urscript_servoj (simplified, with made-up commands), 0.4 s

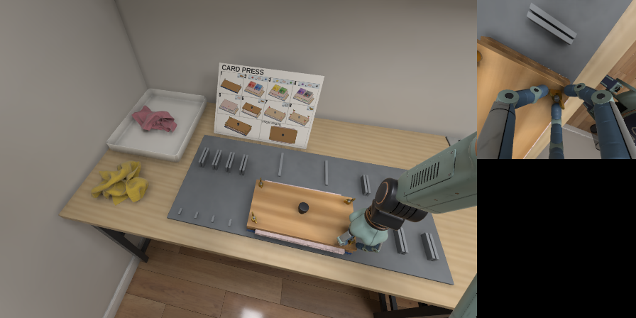R joints 8 23 134 3 17 170, 329 -48 77, 0 0 -100, -100 1 0, 29, tips 0 -23 145, 20 11 145, -19 11 145. Torso joints 293. Base. Camera 44 227 738, 60 14 -79, 23 -97 0
servoj([0.1375, 0.3975, 2.3363, 0.0521, 0.2940, 2.9637])
rq_move(202)
set_thumb([0.000, -0.023, 0.145])
set_index([0.020, 0.011, 0.145])
set_middle([-0.019, 0.011, 0.145])
set_torso([0.293])
set_base([0.000, 0.000, 0.0000])

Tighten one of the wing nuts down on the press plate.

servoj([0.1375, 0.3287, 2.3240, 0.0405, 0.3742, 2.8075])
rq_move(185)
set_thumb([0.000, -0.027, 0.146])
set_index([0.024, 0.014, 0.147])
set_middle([-0.023, 0.014, 0.146])
